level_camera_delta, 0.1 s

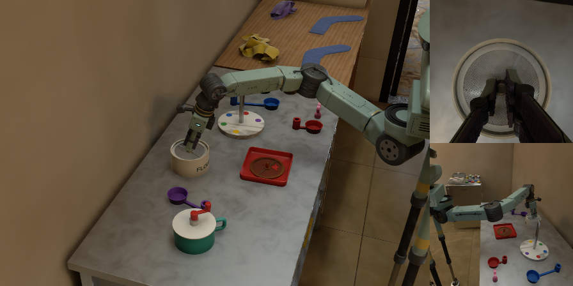R -73 1073 1502, -31 95 7, 20 0 98, 11. Base. Camera 1965, 1 58 82, 100 -1 0

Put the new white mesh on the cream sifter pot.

R500500500500500500513 B500500500
